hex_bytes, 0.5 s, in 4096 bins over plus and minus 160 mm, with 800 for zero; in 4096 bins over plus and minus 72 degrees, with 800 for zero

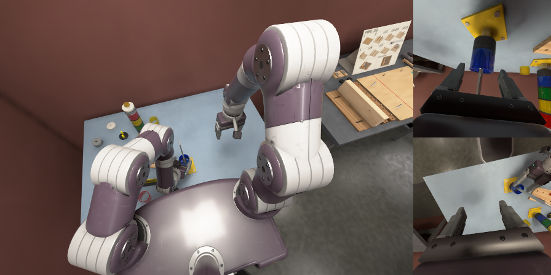R 87 608 368, 0 100 0, -95 0 -30, 76. L -128 867 345, 18 66 73, -97 -1 24, 76. Base. Camera 1000, 0 87 49, 100 0 0

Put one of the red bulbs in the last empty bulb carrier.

8058027FE80080080032084FAE055973F9467199EA800800800
